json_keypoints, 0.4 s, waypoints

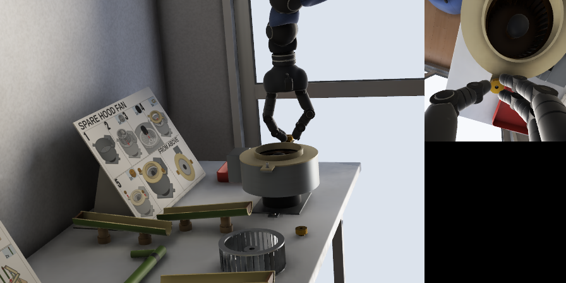R 744 -388 952, 0 -1 -100, 90 44 0, 12, tips 0 -19 176, 15 16 178, -15 17 177. Base. Camera 38 1237 1412, 48 -84 -26, -87 -48 -9
{"arm": {"points": [744.2, -386.6, 1072.4, 729.7, -394.6, 952.5, 758.7, -380.4, 952.3], "thumb": [0.0, -18.6, 176.3], "index": [15.2, 16.0, 177.6], "middle": [-15.2, 16.5, 177.4]}, "base": [0.0, 0.0, 0.000]}

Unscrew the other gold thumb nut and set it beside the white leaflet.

{"arm": {"points": [746.0, -388.2, 1073.8, 742.8, -398.2, 953.9, 749.5, -379.4, 953.8], "thumb": [0.0, -10.0, 172.8], "index": [15.2, 10.6, 175.6], "middle": [-15.2, 12.2, 175.6]}, "base": [-0.2, 0.5, 0.000]}
